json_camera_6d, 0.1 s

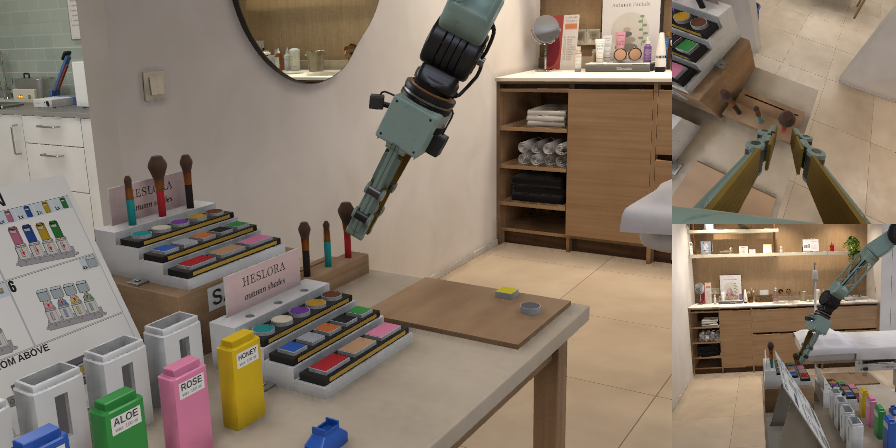R 48 -4 1437, -42 82 39, 36 -25 90, 28. Camera 455, -5 -97 -25
{"arm": {"position": [0.048, -0.004, 1.437], "rotation": [-0.837, -0.514, 0.189, 0.357, -0.249, 0.900], "gripper": 0.028}}

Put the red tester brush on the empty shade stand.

{"arm": {"position": [0.045, 0.000, 1.439], "rotation": [-0.837, -0.514, 0.188, 0.356, -0.250, 0.900], "gripper": 0.029}}
